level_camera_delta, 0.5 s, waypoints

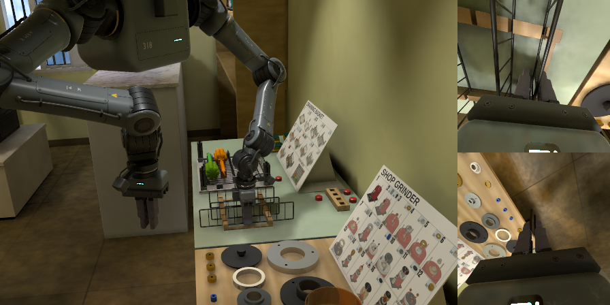R -206 491 912, -1 100 0, -98 -1 19, 12. L 30 720 1327, 0 100 0, 10 0 -99, 20. Base. Camera 742, -2 34 94, 100 4 0

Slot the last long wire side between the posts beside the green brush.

R500500500501501500500 L500500500500500500480 B500500500
